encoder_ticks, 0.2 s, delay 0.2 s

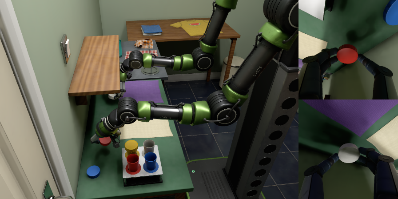R joints 4 6 91 -15 -49 -121, 638 -239 63, 39 31 -87, -66 75 -4, 45, tips 0 -30 145, 12 32 147, -12 31 147. L joints -4 16 82 3 -50 -142, 670 120 78, 18 -45 -87, 91 41 -2, 45, tips 0 30 145, 12 -32 146, -12 -32 147. Torso joints 678. Base. Camera 563 868 800, -9 -81 -58, -99 12 -1
2099,2120,3080,1883,1494,672,45,0,-30,145,12,32,147,-12,31,147,2008,2229,2976,2078,1474,431,45,0,30,145,12,-32,146,-12,-32,147,678,0,0,2048

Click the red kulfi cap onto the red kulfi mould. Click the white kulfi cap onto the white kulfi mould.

1943,2053,3209,1796,1401,795,30,0,-20,142,12,24,144,-12,22,145,2061,2174,3139,2070,1358,457,31,0,20,142,12,-24,145,-12,-22,145,678,0,0,2048
